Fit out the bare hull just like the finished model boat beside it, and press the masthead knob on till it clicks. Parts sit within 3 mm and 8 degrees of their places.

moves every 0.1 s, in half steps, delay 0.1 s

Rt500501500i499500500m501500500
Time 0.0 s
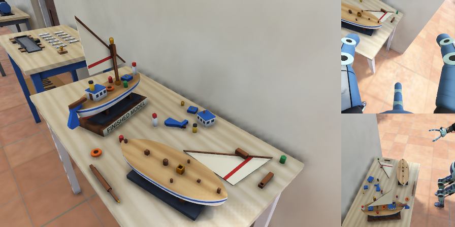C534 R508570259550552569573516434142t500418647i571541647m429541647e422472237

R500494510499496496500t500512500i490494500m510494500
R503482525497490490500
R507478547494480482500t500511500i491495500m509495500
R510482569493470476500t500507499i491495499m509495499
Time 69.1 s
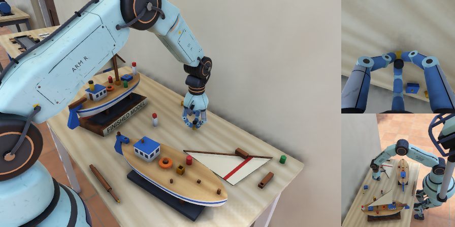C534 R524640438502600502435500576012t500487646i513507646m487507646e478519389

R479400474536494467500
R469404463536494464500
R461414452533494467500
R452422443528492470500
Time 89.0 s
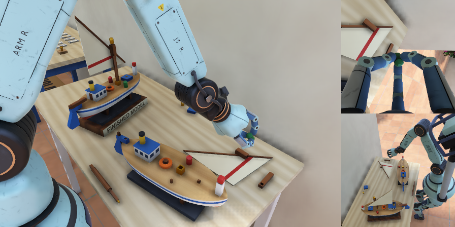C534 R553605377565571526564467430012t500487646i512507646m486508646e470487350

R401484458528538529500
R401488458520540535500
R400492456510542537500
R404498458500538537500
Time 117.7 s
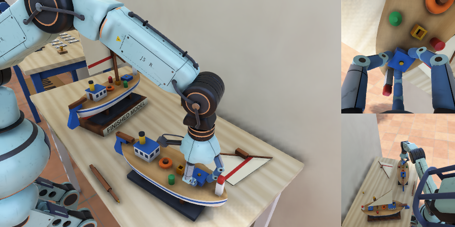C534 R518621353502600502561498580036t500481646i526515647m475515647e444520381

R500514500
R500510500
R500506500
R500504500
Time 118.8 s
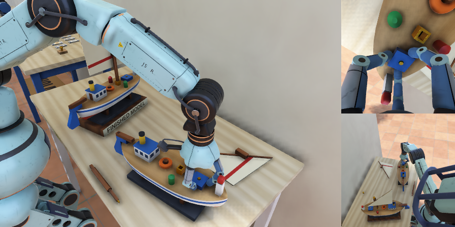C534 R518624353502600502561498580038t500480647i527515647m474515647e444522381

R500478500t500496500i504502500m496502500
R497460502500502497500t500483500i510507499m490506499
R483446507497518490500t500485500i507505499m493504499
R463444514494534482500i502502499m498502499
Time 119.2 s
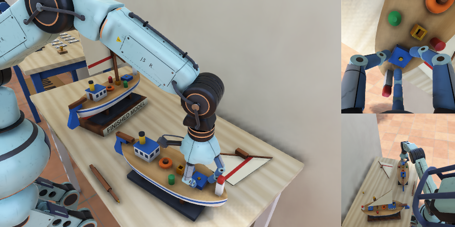C534 R518619353503600502561497579048t500474647i531517647m470517647e443519382

R450454519495544476500
R445468520497550475500
R444480518499552474500
R446488517499552474500
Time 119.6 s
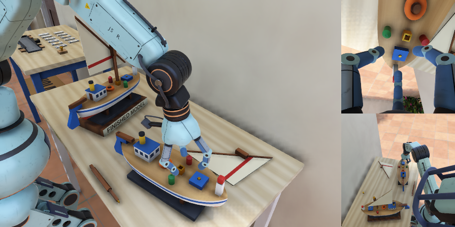C534 R509610356519598495581488557060t500463647i533519646m467519646e430500388

R447492516501550474500
R450494516504550475500
R450494513507552475500
R450496513510552476500
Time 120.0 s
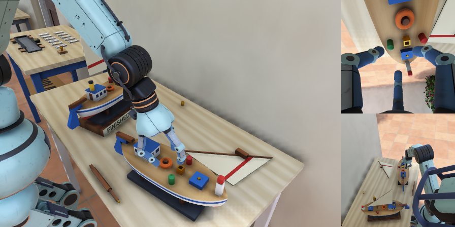C534 R498607360534593486592469523059t500463647i533519646m467519646e418489395

R452500512511550475500
R452502512514550475500
R454502511516550478500
R453502509519550479500
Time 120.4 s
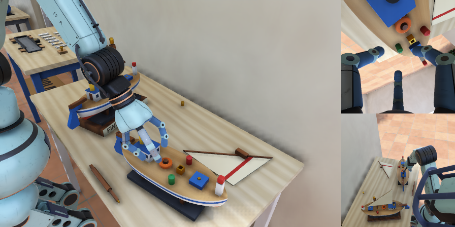C534 R488606362545587478586452485059t500463647i533519646m467519646e410484399

R453504509520550480500
R453508509522550482500
R455508510524550483500
R455510510527550486500
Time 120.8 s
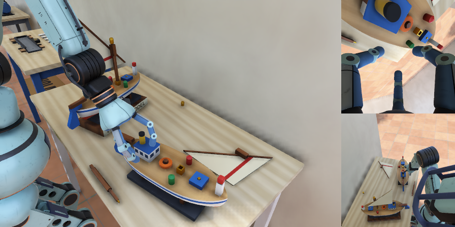C534 R477607364548583473565445448059t500463647i533519646m467519646e405481402

R454512508528550487500
R459512507527550490500
R459516507527552493500
R459518507528550495500
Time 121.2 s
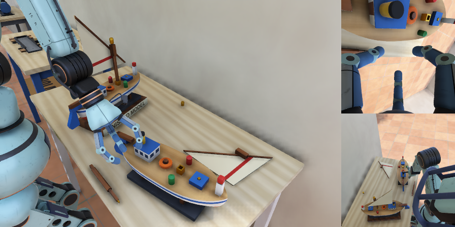C534 R468609366546584472534454418059t500463647i533519646m467519646e402479403

R460520506529550499500
R462522505530552501500
R465526506528550502500
R465530506528550505500
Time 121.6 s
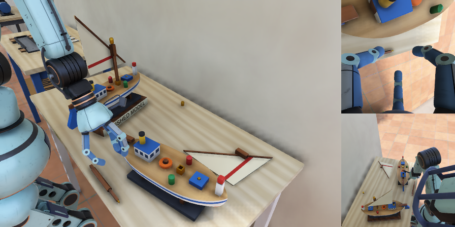C534 R459614368538589474499472404059t500463647i533519646m467519646e402479403

R468534503529550509500
R472538503528550512500
R477542502527550513500
R480544502526550516500
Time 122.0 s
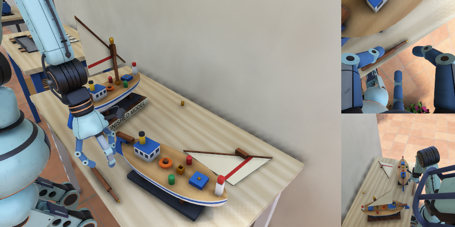C534 R452621369524595482464491407059t500463647i533519646m467519646e406481400

R483550500524550520500
R487554499524546520500
R494554499520536518500
R497550500512526513500
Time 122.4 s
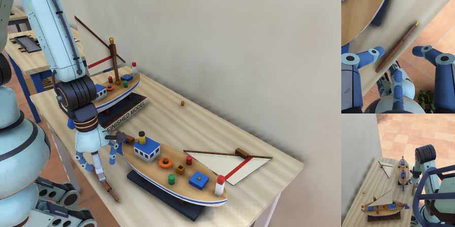C534 R448632370507600494433500426059t500463647i533519646m467519646e417488393

R500532500506514508500
hold
hold
hold
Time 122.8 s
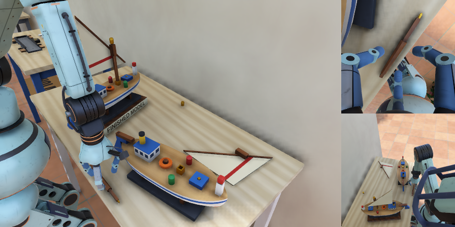C534 R447639370499600500424500435059t500463647i533519646m467519646e424494389

R499514498t500506500i495497500m505497500
R499530498t500511500i490494500m510494500
R499538498t500508500i493496500m507496500
R500534497t500506498i493496498m507496498
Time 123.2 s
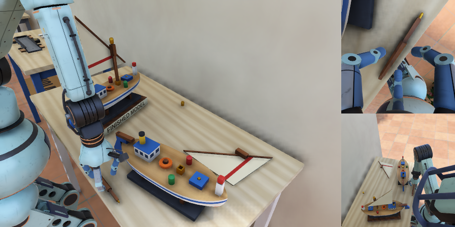C534 R447642370500600500424500435050t500468647i529517646m471517646e426496388

R500522500t500503500i497498500m503498500
R500510500t500506498i493496498m507496498
R500504500t500513495i484491493m516491493
Rt500502499i497498499m503498499
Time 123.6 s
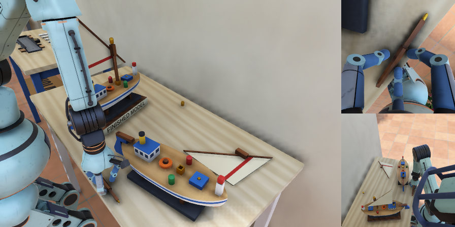C534 R447647370500600500424500435036t500475646i523513646m478513646e430500387

Rt500507498i491495497m509495497
Rt500491504i509505505m490505505
Rt500493503m492504504
Rt500492503m490505504
